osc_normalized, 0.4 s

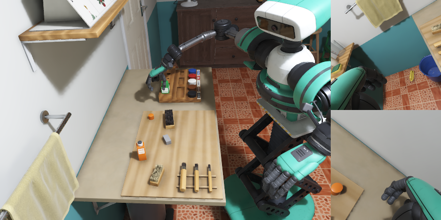R 496 -418 129, 0 2 -100, 94 -35 0, 48, tips 15 15 125, 23 78 125, 6 78 125, -10 40 65, -22 39 58. L 334 419 263, 0 -1 -100, -100 2 0, 85, tips 15 3 125, 21 -97 125, 4 -97 125, -12 -97 122, -28 -98 106. Base. Camera 718 800 857, -17 -80 -58, -96 26 -8

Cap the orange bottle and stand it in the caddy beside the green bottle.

[0.281, 0.370, -0.231, -0.017, -0.001, -0.001, 0.01, 0.000, 0.000, 0.000, 0.000, 0.000, 0.000, 0.000, 0.000, 0.000, 0.000, 0.000, 0.000, 0.000, 0.000, 0.000, 0.000, 0.000, 0.000, 0.000, 0.000, 0.000, -0.78, 0.000, 0.000, 0.000, 0.000, 0.000, 0.000, 0.000, 0.000, 0.000, 0.000, 0.000, 0.000, 0.000, 0.000, 0.000, 0.000, 0.000, 0.000]
